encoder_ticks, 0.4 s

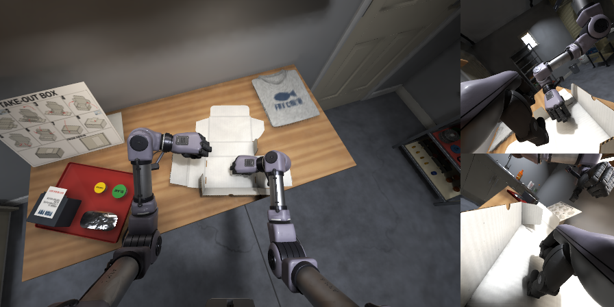R joints 8 -10 87 48 -89 -84, 433 -27 11, 4 35 -94, 6 94 35, 8, tips 14 20 108, 22 42 64, 5 44 74, -11 40 66, -27 37 60. L joints 14 6 108 76 -99 -59, 450 86 189, 1 -50 -87, -1 87 -50, 9, tips 16 -18 109, 22 -42 64, 5 -44 74, -11 -40 67, -27 -37 60. Torso joints 601. Base. Head 0 69. Camera 217 0 808, 37 0 -93, 0 -100 0
2141,1939,3038,2589,1038,1092,8,14,20,108,22,42,64,5,44,74,-11,40,66,-27,37,60,2204,2119,3279,2908,916,1371,9,16,-18,109,22,-42,64,5,-44,74,-11,-40,67,-27,-37,60,601,0,0,2048,2048,2829

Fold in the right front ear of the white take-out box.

2128,1966,3094,2653,1000,1127,9,15,19,109,21,42,64,5,44,74,-11,40,66,-27,37,60,2173,2046,3227,2795,927,1291,9,15,-18,108,21,-41,64,5,-43,74,-11,-40,67,-27,-37,59,600,0,0,2048,2050,2829
